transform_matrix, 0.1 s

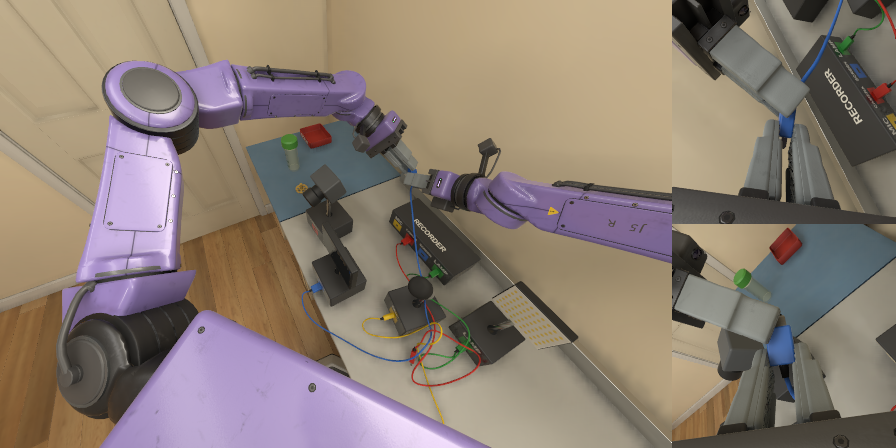R 559 11 327, 51 70 -50, 49 -71 -50, 20. L 586 35 344, -1 -79 -62, 9 61 -79, 11. Base. Camera 118 28 710, 54 22 -81, 38 -92 0
right matrix: 0.706 0.493 0.508 0.559 -0.005 -0.715 0.700 0.011 0.708 -0.497 -0.502 0.327; gripper: 0.020
left matrix: -0.996 0.090 -0.011 0.586 0.064 0.612 -0.788 0.035 -0.065 -0.786 -0.615 0.344; gripper: 0.011
base: 0.000 0.000 0.000

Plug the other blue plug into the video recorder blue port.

right matrix: 0.706 0.492 0.509 0.559 -0.006 -0.715 0.699 0.010 0.708 -0.497 -0.502 0.327; gripper: 0.000
left matrix: -0.996 0.090 -0.011 0.587 0.064 0.612 -0.788 0.035 -0.065 -0.786 -0.615 0.345; gripper: 0.026
